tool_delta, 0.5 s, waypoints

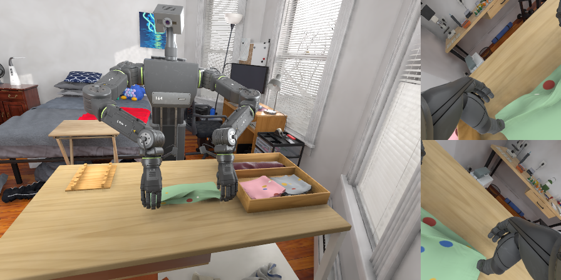R -143 458 583, -5 98 20, 25 21 -95, 45, tips 13 11 104, 17 68 105, 3 68 105, -11 68 102, -23 69 92. L 76 455 639, -5 98 20, -24 -21 95, 44, tips 12 -11 105, 18 -68 105, 3 -68 106, -10 -68 102, -23 -70 92. Base. Camera 499, 3 37 93, 100 -8 0

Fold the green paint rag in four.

R500497449482500500501t500499500i500500500m500500500r500500500l500500500 L500503448518500500501t500500500i500499500m500500500r500500500l500500500 B500500500
